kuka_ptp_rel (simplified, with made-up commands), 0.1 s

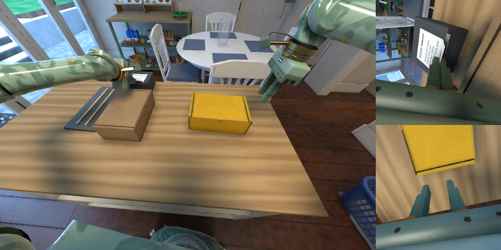R joints 117 34 -91 81 142 -111 -11, 596 -172 160, -2 17 -99, 100 7 -1, 30. L joints 110 61 -101 99 67 -61 -13, 686 367 97, 73 8 -68, -68 -7 -73, 0. Torso joints 193. Base. Camera 209 14 420, 62 12 -77, 19 -98 0

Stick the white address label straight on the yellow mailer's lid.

R: PTP_REL {A1 -0.57, A2 0.96, A3 0.91, A4 -1.66, A5 0.52, A6 -0.18, A7 -2.13}
L: PTP_REL {A1 -0.02, A2 0.25, A3 0.14, A4 0.27, A5 -0.63, A6 0.15, A7 0.26}
